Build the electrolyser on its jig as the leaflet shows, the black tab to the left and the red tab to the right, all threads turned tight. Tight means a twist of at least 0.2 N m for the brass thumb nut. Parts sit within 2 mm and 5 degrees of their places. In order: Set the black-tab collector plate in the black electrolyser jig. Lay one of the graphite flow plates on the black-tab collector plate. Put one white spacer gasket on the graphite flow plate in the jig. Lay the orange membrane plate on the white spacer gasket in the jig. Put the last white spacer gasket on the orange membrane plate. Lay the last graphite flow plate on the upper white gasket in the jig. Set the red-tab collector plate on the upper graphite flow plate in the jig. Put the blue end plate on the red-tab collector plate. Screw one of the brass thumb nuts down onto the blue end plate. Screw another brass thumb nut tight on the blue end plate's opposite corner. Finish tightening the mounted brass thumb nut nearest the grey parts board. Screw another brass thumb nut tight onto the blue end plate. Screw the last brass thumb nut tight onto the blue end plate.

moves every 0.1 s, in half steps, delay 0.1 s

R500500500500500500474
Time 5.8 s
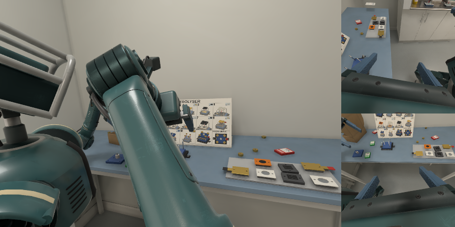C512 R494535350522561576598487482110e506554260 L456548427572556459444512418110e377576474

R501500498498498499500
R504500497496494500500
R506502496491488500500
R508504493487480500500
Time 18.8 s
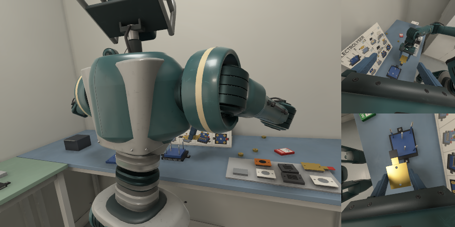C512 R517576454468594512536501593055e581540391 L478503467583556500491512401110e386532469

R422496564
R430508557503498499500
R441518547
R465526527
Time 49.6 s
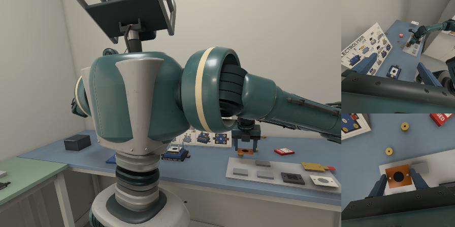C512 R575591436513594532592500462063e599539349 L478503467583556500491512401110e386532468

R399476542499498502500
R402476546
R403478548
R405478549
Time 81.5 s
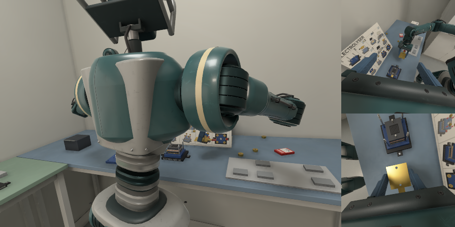C512 R528581456468594512536501593055e586537387 L478503467583556500491512401110e386532468

R403500548
R405502549
R409504549
R431514537503498499500
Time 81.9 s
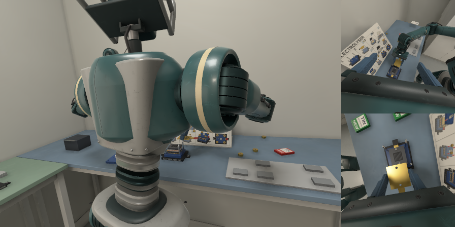C512 R507581466468594512536501593055e572537401 L478503467583556500491512401110e386531468

R455526525
R479532512
R494532504
R500520500
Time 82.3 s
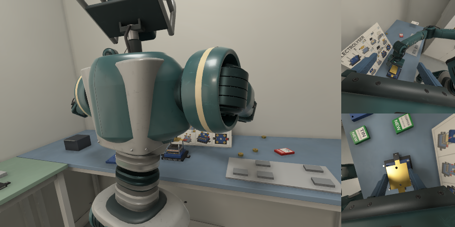C512 R496585472468594512535500594055e562538407 L478503467583556500491512401110e386532468

hold
hold
hold
R503506499
R504514497500502500500
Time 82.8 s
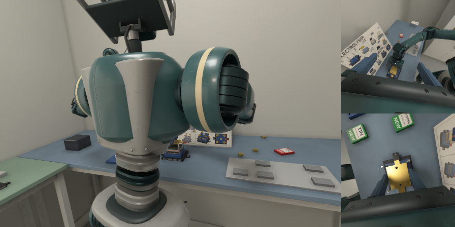C512 R496588472468594512535500594055e562539407 L478503467583556500491512401110e386532468

R501520498
R500518500
R500518500
R500516500
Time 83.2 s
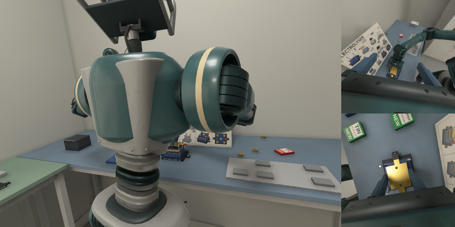C512 R496591471468594512536500593055e562541406 L478503467583556500491512401110e386532469

hold
hold
hold
R500502500500500500510
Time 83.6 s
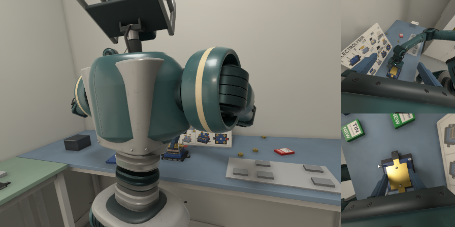C512 R496593471468594512536500593055e561541406 L478503466583556500491512401110e386532469

R500502500500500500508
hold
hold
R500492500
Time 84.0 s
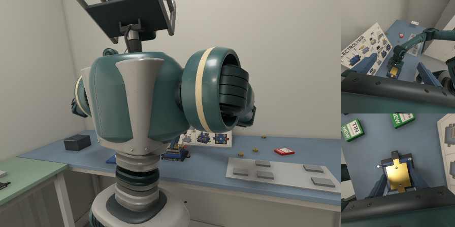C512 R496593471468594512536500593063e561542406 L478503467583556500491512401110e386532469

R500476500
R504456487500502500489
R512442466500506500500
R523446438500512500500
